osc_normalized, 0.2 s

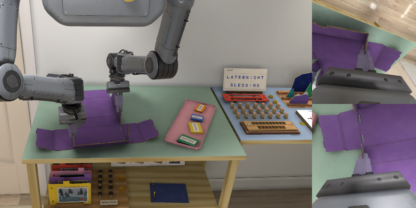R 301 -102 58, -41 -3 -91, -5 100 -1, 2. L 126 99 66, 16 0 -99, -5 100 0, 2. Base. Camera -1019 105 870, 83 -23 -50, -22 -97 8

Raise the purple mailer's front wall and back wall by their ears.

[-0.037, 0.007, 0.031, 0.009, -0.222, 0.003, 0.90, 0.071, 0.011, -0.020, -0.011, 0.230, -0.002, 0.91, 0.000, 0.000, 0.000]
